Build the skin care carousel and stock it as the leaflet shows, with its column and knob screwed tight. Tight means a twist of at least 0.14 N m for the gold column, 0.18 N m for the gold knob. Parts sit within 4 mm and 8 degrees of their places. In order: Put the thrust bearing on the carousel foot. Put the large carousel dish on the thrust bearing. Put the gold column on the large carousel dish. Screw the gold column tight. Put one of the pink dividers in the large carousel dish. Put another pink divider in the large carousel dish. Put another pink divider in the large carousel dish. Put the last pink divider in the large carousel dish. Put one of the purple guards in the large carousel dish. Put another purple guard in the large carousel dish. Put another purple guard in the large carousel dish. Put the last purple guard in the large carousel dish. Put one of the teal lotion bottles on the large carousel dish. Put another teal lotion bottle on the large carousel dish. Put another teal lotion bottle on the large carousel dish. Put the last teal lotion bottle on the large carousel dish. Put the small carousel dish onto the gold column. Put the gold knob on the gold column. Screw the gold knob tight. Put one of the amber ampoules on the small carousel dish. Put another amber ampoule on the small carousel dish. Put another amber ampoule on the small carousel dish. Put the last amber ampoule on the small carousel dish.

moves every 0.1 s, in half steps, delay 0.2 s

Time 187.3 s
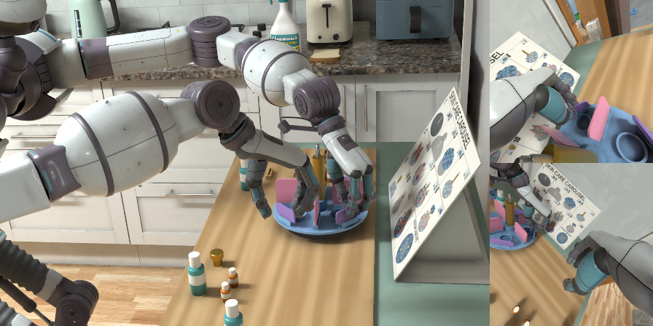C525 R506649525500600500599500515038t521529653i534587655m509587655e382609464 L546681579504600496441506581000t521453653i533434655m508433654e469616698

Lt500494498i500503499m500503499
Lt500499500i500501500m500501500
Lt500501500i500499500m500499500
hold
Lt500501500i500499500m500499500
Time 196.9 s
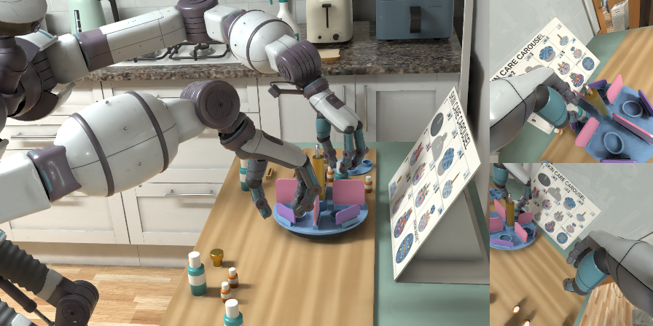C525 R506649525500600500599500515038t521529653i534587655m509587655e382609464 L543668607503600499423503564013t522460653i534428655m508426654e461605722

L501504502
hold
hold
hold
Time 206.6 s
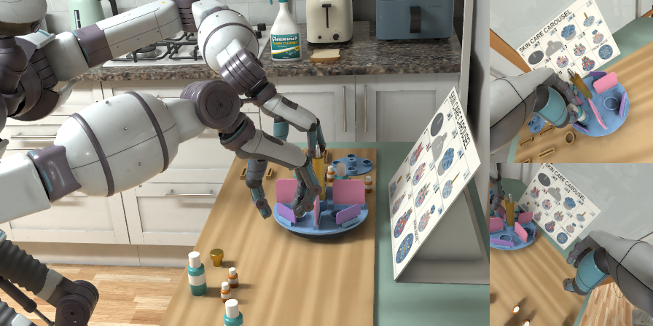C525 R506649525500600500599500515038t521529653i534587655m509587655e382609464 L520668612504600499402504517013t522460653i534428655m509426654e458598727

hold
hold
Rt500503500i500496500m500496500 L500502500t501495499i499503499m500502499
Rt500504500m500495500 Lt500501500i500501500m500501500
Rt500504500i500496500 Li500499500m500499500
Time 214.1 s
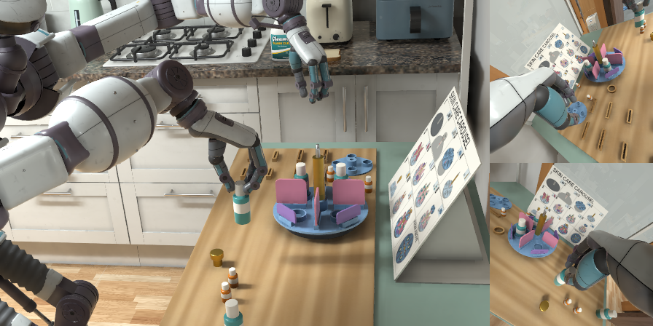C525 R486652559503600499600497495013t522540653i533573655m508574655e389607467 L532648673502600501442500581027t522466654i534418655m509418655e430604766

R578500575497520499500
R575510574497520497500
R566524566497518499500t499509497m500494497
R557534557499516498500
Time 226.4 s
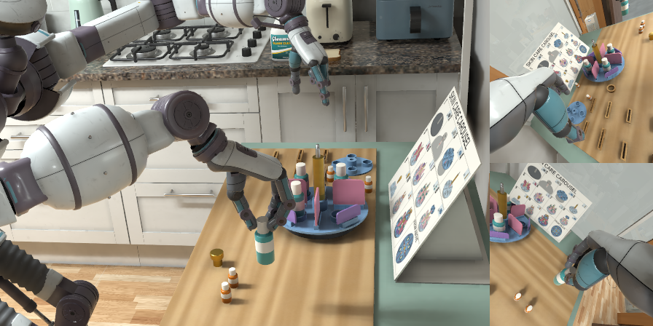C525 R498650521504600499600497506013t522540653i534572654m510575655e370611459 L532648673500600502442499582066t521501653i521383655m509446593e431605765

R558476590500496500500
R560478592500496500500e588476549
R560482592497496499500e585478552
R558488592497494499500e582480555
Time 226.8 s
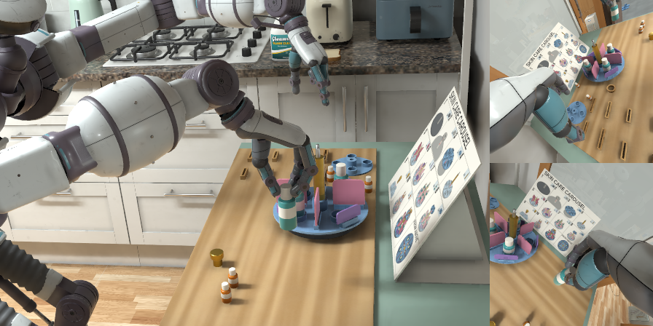C525 R510644539503600499600497509013t522540653i534572654m510575655e388606467 L532648673500600502442499582066t521501653i521383655m509446593e431604765

R558496592499494498500e581486559
R560500592499494498500
R558512590
R556522587499496498500
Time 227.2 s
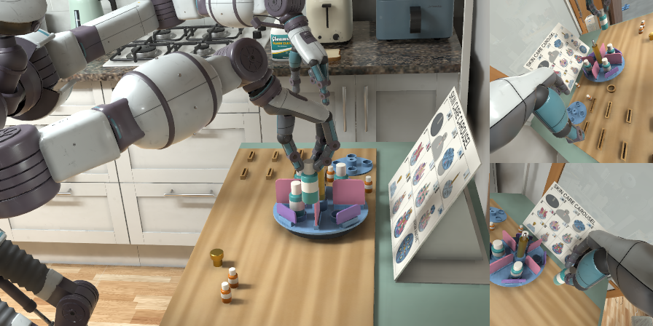C525 R523642559503600498599497513013t522540653i534572654m510575655e406601479 L532648673500600502442499582066t521501653i521383655m509446593e431604765

R553534582499496498500
R546548567499496498500
R537556553499496498500
R524562534e525524525
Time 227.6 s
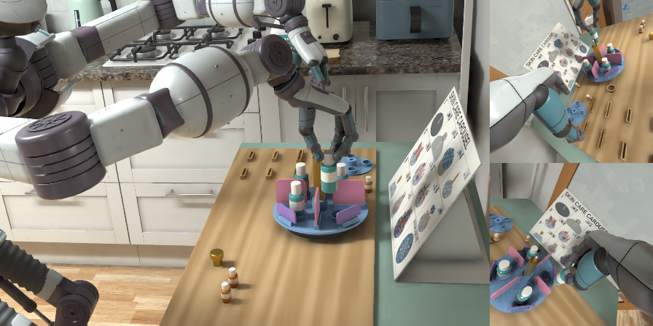C525 R534647577503600497599497516013t522540653i534572654m510575655e421602493 L532648673500600502442499582066t521501653i521383655m509446593e431605765

R513562521e515524514
R507550508t500510497i499496499m499492497e506518504
R503538501
R502518499
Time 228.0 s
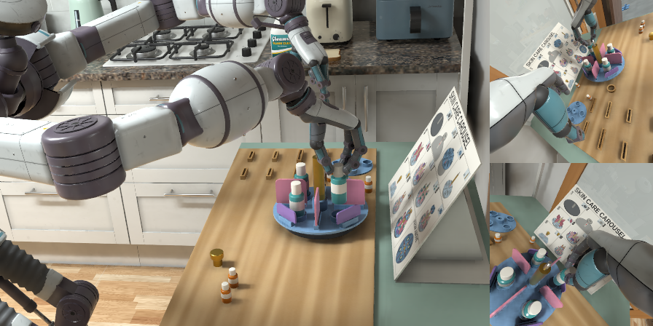C525 R539660584503600497598497518013t522540653i534572654m510575655e428607500 L532648673500600502442499582066t521501653i521383655m509446593e431605765

hold
hold
hold
R498502501
R498506501502500499500
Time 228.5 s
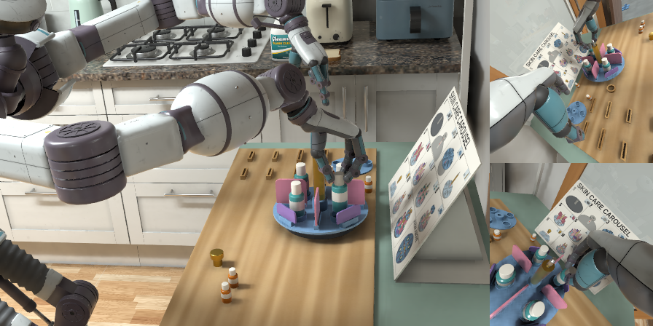C525 R539663584504600497598497518013t522540653i534572655m509574655e428609500 L532648673500600502442499582066t521501653i521383655m509446593e431604765

R498510501
R500512500
R501510502
R501510502
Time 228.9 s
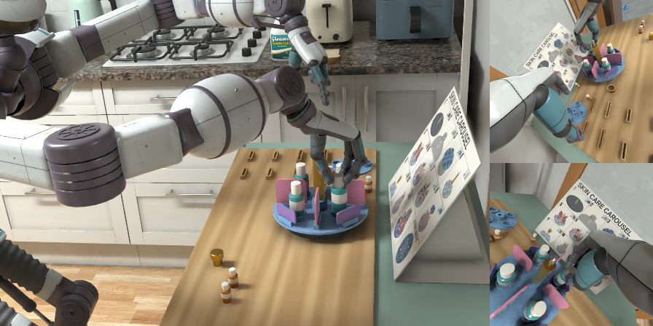C525 R539665584504600498598496518013t522540653i534572655m509574655e428610499 L532648673500600502442499582066t521501653i521383655m509446593e431604765

R500508500
R498510501
R500508500
R500508500
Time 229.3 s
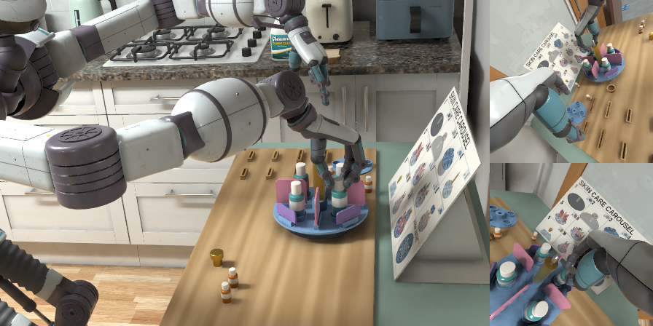C525 R539667584504600498598496518013t522540653i534572655m509574655e428611499 L532648673500600502442499582066t521501653i521383655m509446593e431604765

R500508500
R500510500
R500508500
hold
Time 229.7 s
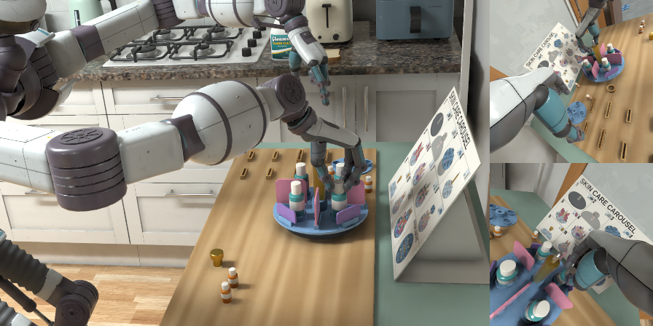C525 R539669584504600498598496518013t522540653i534572655m509574655e428612499 L532648673500600502442499582066t521501653i521383655m509446593e431604765

hold
Rt500508498i500498499m499494497 Lt500496500i500502500
Rt500503499i500499499m500498499 Lt500493500i500505500
Rt500499500i500501500m500501500 Lt500493500i500505500
Lt500494500i500505500
Rt500499500i500501500m500501500 Lt500498500i500501500
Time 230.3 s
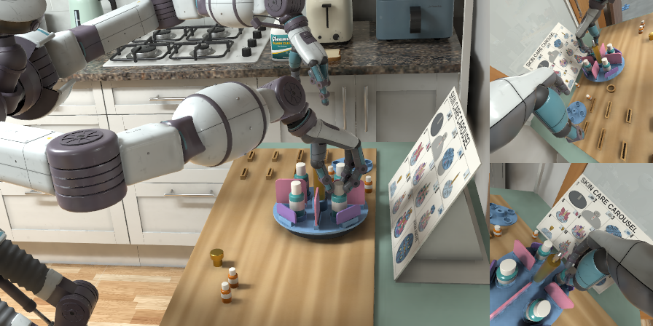C525 R539670584504600498598496518014t522540653i534572654m509574655e428612499 L532648673500600502442499582062t522498653i521385655m509446593e431604765

Rt500499500i500501500m500501500 Lt500494501i500505501m500500499
Rt500497500i500503500m500503500 Lt500499500i500502500m500499500
Rt500493500i500508500m500508500 Lt500498500i500502500
Rt500495500m500506499 Lt500496500i500504500m500500498
Rt500498500m500503499 Lt500501500i500501500m500501500
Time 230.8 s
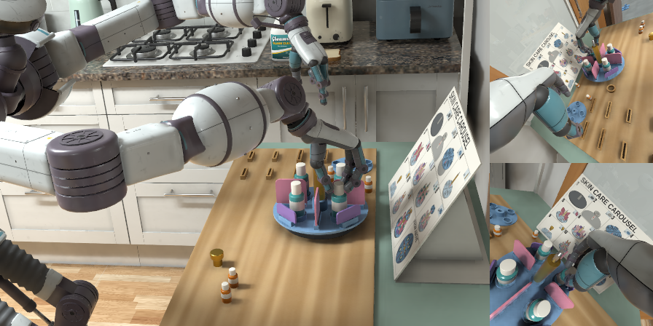C525 R539670584504600498598496518018t521537653i534574654m509577655e428612499 L532648673500600502442499582051t522490653i521392655m509446592e431604765

R499496498t500501500 L502500499m500500501
R497478497 L513502496
R494456489503500501500t500501500 L528510490500498500500
R485440469 L546536485497496499500
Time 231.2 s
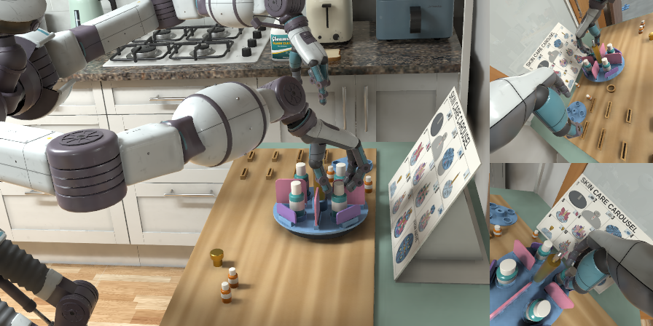C525 R539669584504600498598496518029t521533653i534581654m509582654e428612499 L532648673500600502442499582050t522490653i521393655m509446592e431604765

R474436448 L559562480497496499500
R464440432 L563584479499496498500
R459446421501500502500 L563592479499496498500e539528459
R454456414e442482446 L557594481499496498500
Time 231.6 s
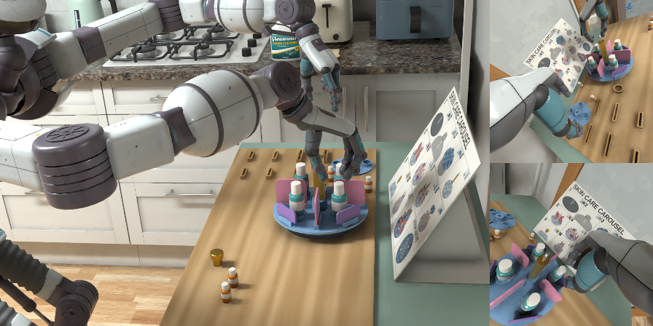C525 R536658579504600499598496518028t522534653i534582654m509582654e424608494 L541655670500600500441500581052t522491653i521393655m509445593e437607760

R452464413501502504500e432484443 L549588483499496498500
R451468411 L539578489499496496500
R451476409 L527568493
R450480407501500504500 L515554495
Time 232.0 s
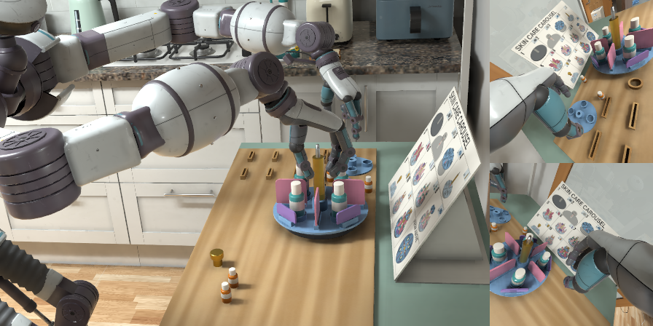C525 R527649561504600499598497517028t522534653i534582654m509582654e411605482 L553673666500600500439500579052t522491653i521393655m509445593e445614751

R452484408 L508540497
R454492414501502504500e432502460 L504522501
R457502422 Le503498497
R463510434
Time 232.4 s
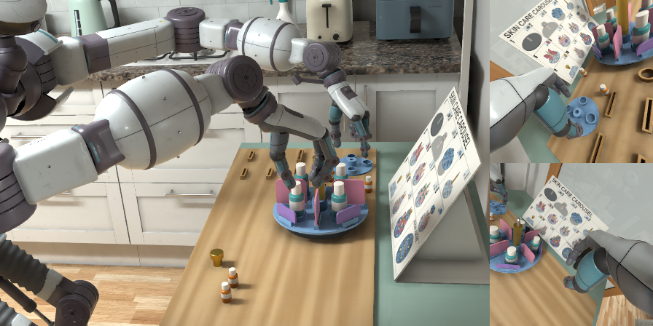C525 R516644542502600500599498517028t522534653i534582654m509582654e396606471 L557685665501600500438501579052t522491653i521393655m509445593e448620748

R472514448501500502500
R482524466
R492524482
R497516492
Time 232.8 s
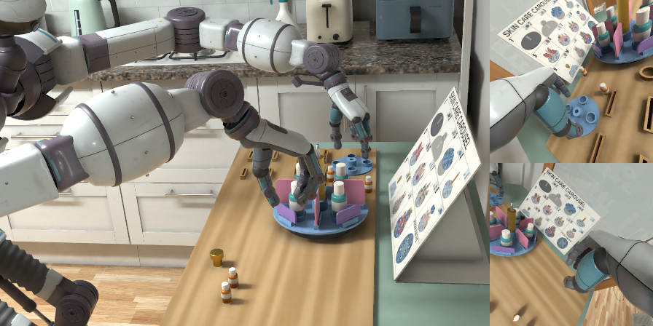C525 R508646528501600501599499516028t522534653i534582654m509582654e384607465 L557686665502600500438502578052t522491653i521393655m509445593e448619748

R499506496 L500500500
hold
R500500500
L500502500t500498500i500501500
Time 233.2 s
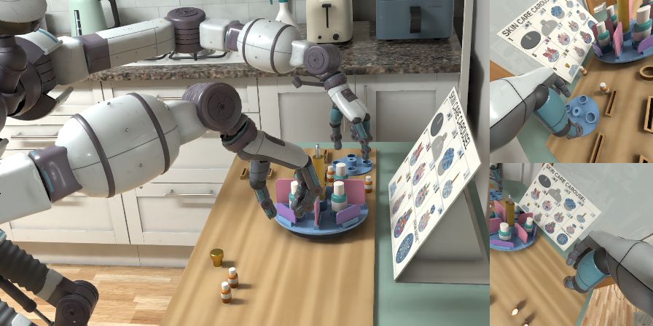C525 R507649525501600501599499516028t522534653i534582654m509582654e382609464 L557686665502600500438502578052t522491653i521393655m509445593e448619748

L499516498t500494500i500505500
L497530497t500491500i500508500
L497536499t500489500i500510500
L500528500t499489500i500511500
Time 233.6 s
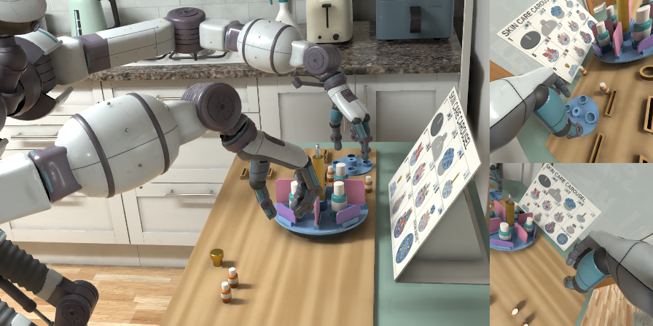C525 R507649525501600501599499516028t521534653i534582654m509582654e382609464 L557686665502600500438502578051t522491653i521393655m509445593e448620748

L500516500t500490500i501511500
Lt500491500i500505500
Lt500498500i500505500
Lt500498500i500504500
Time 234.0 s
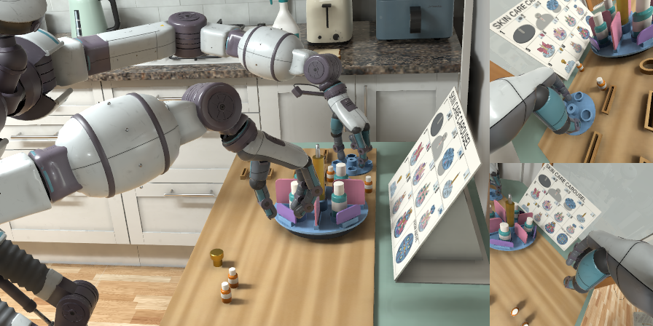C525 R508649525501600500599499516028t522534653i534582654m509582654e382609464 L557693665502600500438501579030t521477653i522407655m509445593e448623747

Lt500501500i500502500
Lt501496499i501505499m500501498
Lt500499500i500503500m500501500
Lt500496500i501505500
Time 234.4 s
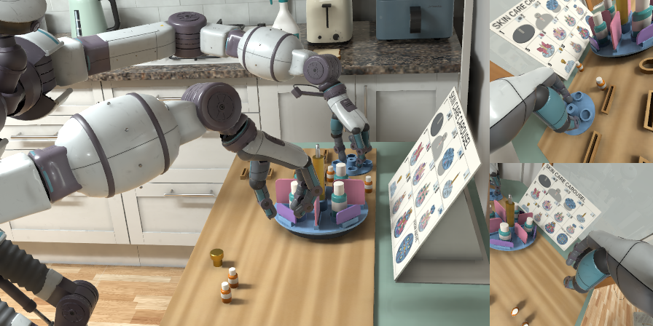C525 R507649525501600501599499516028t522534653i534582654m509582654e382609464 L557693665502600500438502579024t521473653i522412655m509445593e448623747

Lm500500501
Lt500496500i501505500
Lt500496500i500505500
Lt500496500i500505500
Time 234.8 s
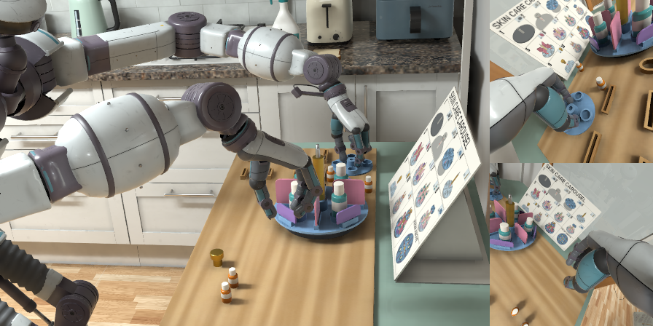C525 R507649525501600501599499516028t521534653i534582654m509582654e382609464 L557693665502600500438502579017t522469653i523417655m509446593e448623747

Lt500496500i500505500
Lt500496500i501505500
Lt499500500i500501500
Lt500495499i501506498m500500498
Lt501490497i502511496m500501496
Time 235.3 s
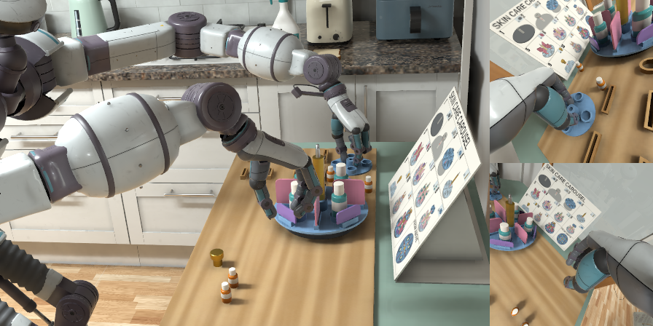C525 R507649525501600501599499516028t522534653i534582654m509582654e382609464 L557693665502600500438502579010t522465653i523422655m509446593e448623747

Lt501486496i502513495
L500498500i502512496m500500496
L500488500t501486497i501513497m500500496
L500476500i502513497m500500496
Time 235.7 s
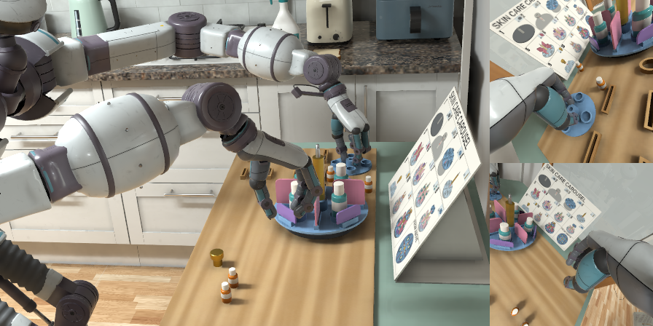C525 R507649525501600501599499516028t522534653i534582654m509582654e382609464 L557693665502600500438502579008t522464653i524424654m509447590e448623747

L500474500t502487497m500500496
L500478500
L500488500m500500496
hold
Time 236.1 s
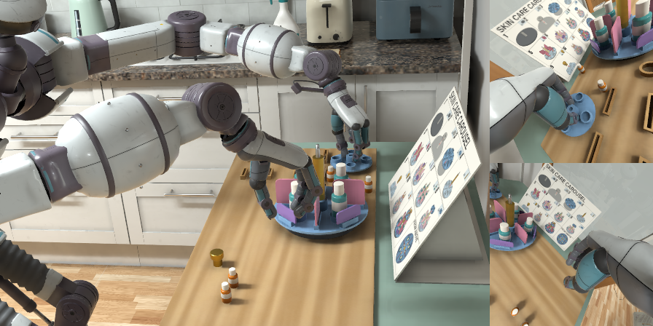C525 R507649525501600501599499516028t522534653i534582654m509582654e382609464 L557689665502600500438502579008t521464653i524424655m509446585e448621748

L500500500m500500496
hold
Lm500499498
hold
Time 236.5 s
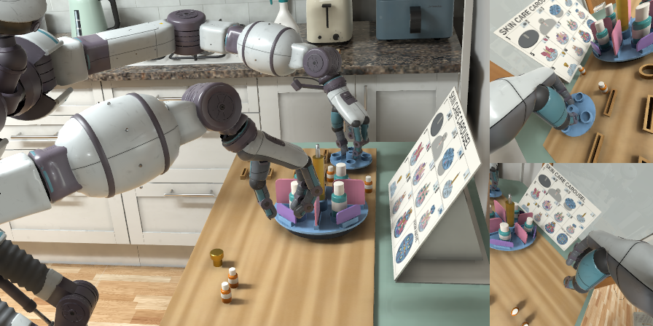C525 R507649525501600501599499516028t521534653i534582654m509582654e382609464 L557688665502600500438502579008t521464653i524424655m509446581e448621748

L499496498m500498499
L497476492e500484500
L492452484e500472500
L485428467500502500500e499464498
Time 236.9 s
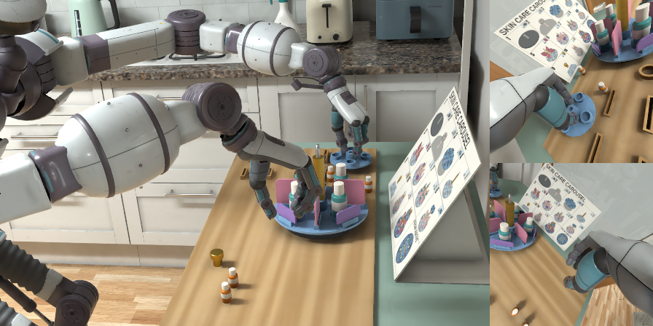C525 R507649525501600501599499516028t521534653i534582654m509582654e382609464 L557687664502600500438502578009t521464653i524424655m509445579e448621748

L479418450e502462493
L472418436e504458488
L470422428500500500500e509458482
L468424422e509454478
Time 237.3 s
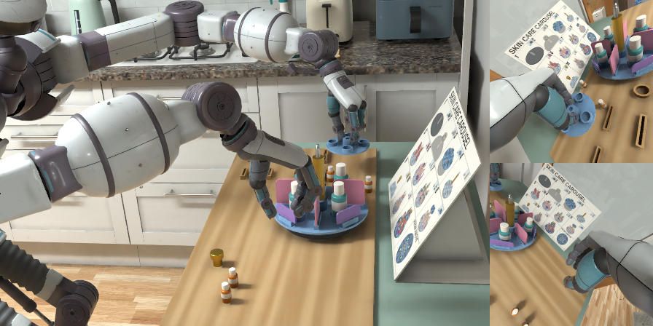C525 R507649525501600501599499516028t522534653i534582654m509582654e382609464 L553673657502600499439502579009t521464653i524424655m509444578e448614747

L464430419t503487497e510458473
L463430415e514458468
L461440416500502500500e513464468
L462438412e513460464
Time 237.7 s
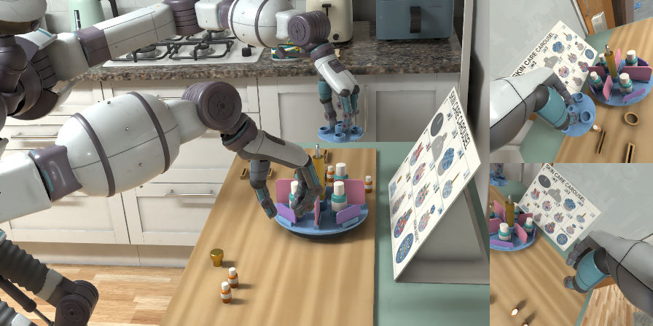C525 R507649525501600501599499516028t522534653i534582654m509582654e382608464 L546657640503600499438502579009t522464653i524424655m509444578e450605743

L462444412e516464459
L461444408e516464454
L459454408498500501500e516464453
L459464410e514466453
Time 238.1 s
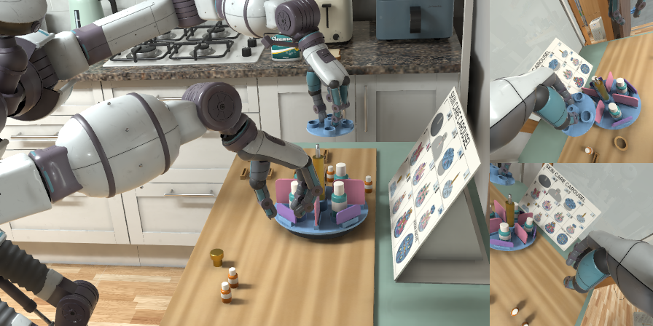C525 R507649525501600501599499516028t522534653i534582654m509582654e382609464 L539645622503600499439502579009t522464653i524424655m509444578e453597735

L463476415e514472453
L470496430
L478510446
L485524469
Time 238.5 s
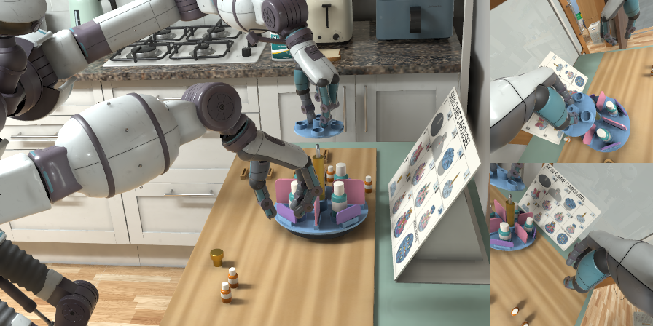C525 R507649525501600501599499516028t522534653i534582654m509582654e382609464 L531638603503600499439503579009t522464653i524424655m509444578e456590725

L493528485
L499520496
L499506498499500498500
hold
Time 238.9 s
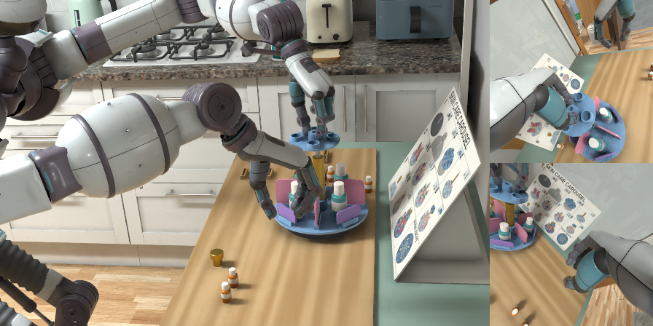C525 R507649525501600501599499516028t521534653i534582654m509582654e382609464 L528643597503600499439503579009t522464653i524424655m509444578e458591721

hold
hold
hold
L503500501
L505502503500504500500
